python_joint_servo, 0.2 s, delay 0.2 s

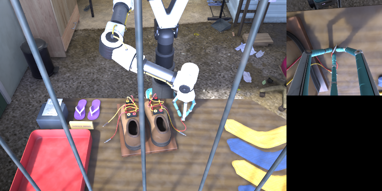R joints 79 23 -102 85 -100 73 -162, 501 -5 811, 0 0 -100, 69 73 0, 16, tips 0 -15 199, 13 7 199, -13 7 199. Torso joints 403. Base. Camera 1298 -304 1835, -69 8 -72, 14 99 -2
arm.servo_j([1.386, 0.402, -1.777, 1.483, -1.740, 1.273, -2.831])
arm.gripper.move(0.016)
arm.move_thumb(0.000, -0.015, 0.199)
arm.move_index(0.013, 0.007, 0.199)
arm.move_middle(-0.013, 0.007, 0.199)
torso.move(0.403)
base.move(0.000, 0.000, 0.000)

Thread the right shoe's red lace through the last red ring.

arm.servo_j([1.384, 0.401, -1.778, 1.480, -1.741, 1.271, -2.829])
arm.gripper.move(0.002)
arm.move_thumb(0.000, -0.007, 0.199)
arm.move_index(0.006, 0.004, 0.199)
arm.move_middle(-0.007, 0.004, 0.199)
